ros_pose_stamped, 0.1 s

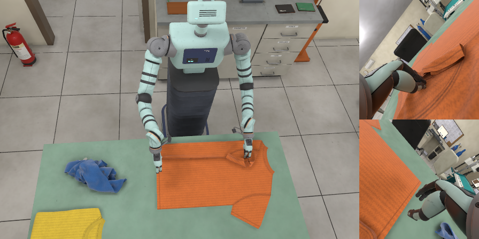R 631 -269 923, 0 0 -100, 100 -1 0, 35, tips 12 16 104, 18 64 105, 3 64 105. L 583 254 841, 37 0 -93, -93 0 -37, 0, tips 12 -35 104, 17 -41 105, 3 -40 105. Base. Camera 1106 -287 2289, -48 10 -87, 10 99 6
right_pose: {position: {x: 0.6309, y: -0.2692, z: 0.9227}, orientation: {x: -0.709, y: -0.705, z: 0.000, w: 0.000}}
right_gripper: {position: 0.0354}
right_thumb: {thumb_x: 0.0121, thumb_y: 0.0157, thumb_z: 0.1045}
right_index: {index_x: 0.0176, index_y: 0.0636, index_z: 0.1052}
right_middle: {middle_x: 0.0032, middle_y: 0.0638, middle_z: 0.1054}
left_pose: {position: {x: 0.5829, y: 0.2538, z: 0.8414}, orientation: {x: -0.693, y: 0.696, z: -0.135, w: 0.134}}
left_gripper: {position: 0.0000}
left_thumb: {thumb_x: 0.0119, thumb_y: -0.0352, thumb_z: 0.1043}
left_index: {index_x: 0.0175, index_y: -0.0407, index_z: 0.1050}
left_middle: {middle_x: 0.0032, middle_y: -0.0405, middle_z: 0.1046}
base: {forward: 0.0000, left: 0.0000, turn_left: 0.000}

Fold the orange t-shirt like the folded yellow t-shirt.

right_pose: {position: {x: 0.6308, y: -0.2694, z: 0.9228}, orientation: {x: -0.709, y: -0.705, z: 0.000, w: 0.000}}
right_gripper: {position: 0.0356}
right_thumb: {thumb_x: 0.0123, thumb_y: 0.0155, thumb_z: 0.1045}
right_index: {index_x: 0.0175, index_y: 0.0631, index_z: 0.1052}
right_middle: {middle_x: 0.0033, middle_y: 0.0633, middle_z: 0.1054}
left_pose: {position: {x: 0.5948, y: 0.2518, z: 0.8417}, orientation: {x: -0.693, y: 0.696, z: -0.135, w: 0.134}}
left_thumb: {thumb_x: 0.0179, thumb_y: -0.0712, thumb_z: 0.0803}
left_index: {index_x: 0.0135, index_y: -0.0147, index_z: 0.0880}
left_middle: {middle_x: 0.0042, middle_y: -0.0275, middle_z: 0.0966}
